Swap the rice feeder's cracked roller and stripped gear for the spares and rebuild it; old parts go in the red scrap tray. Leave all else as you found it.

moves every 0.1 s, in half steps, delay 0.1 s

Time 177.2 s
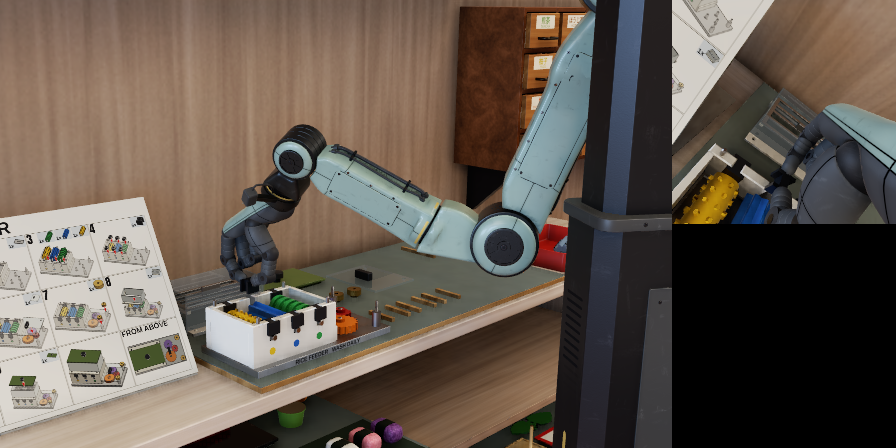C514 R466620613506600495431508572007t523537629i524572631m508554576r487552567e566590581

R500500500
hold
hold
R500500503498502499500
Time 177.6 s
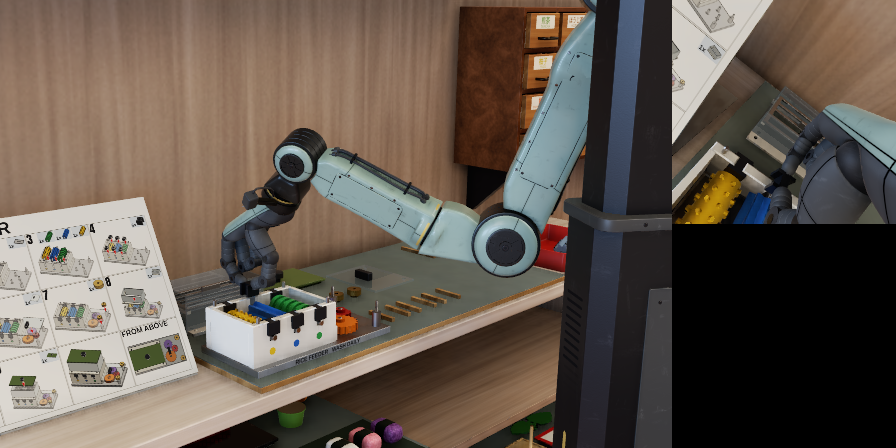C514 R466621612506600495430508571007t523537629i524572631m508554576r487552567e566590581

R502502504
R500510503
R502516501
R500518500
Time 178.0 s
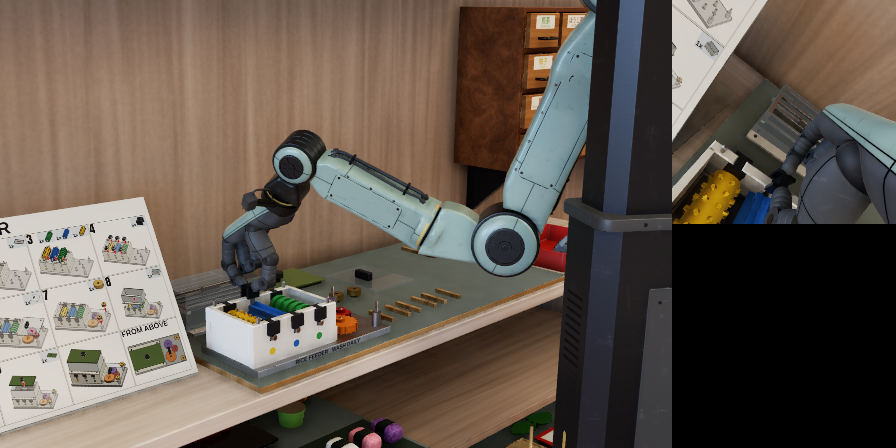C514 R466623613506600494431509572007t523537629i524572631m508554576r487552567e566590581

R500518500
R500516500
R500512500
hold
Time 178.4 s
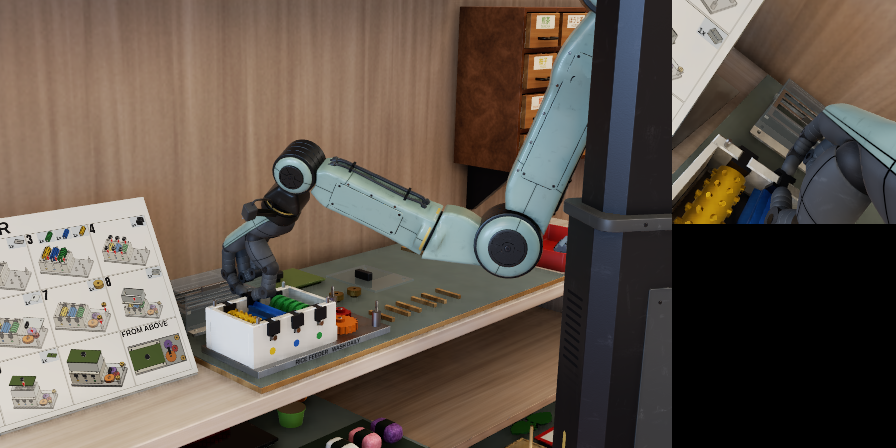C514 R466627613506600494431509572007t523537629i524572631m508554576r487552567e568591581

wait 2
Rt500502499i500498499
Rt500500499i500499500
Rt500499500i500501500
Rt500499500
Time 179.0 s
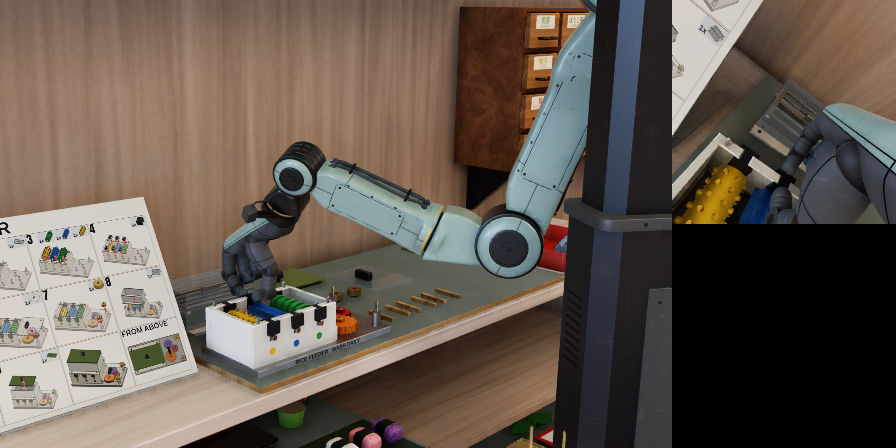C514 R466627613506600494431509572008t523536628i524573631m508554576r487552567e568591581

Rt500499500i500501500
Rt500498500i500502500
Rt500494501i499505500m500500501r500500501
Rt500493500i499508499m500499506r500498506
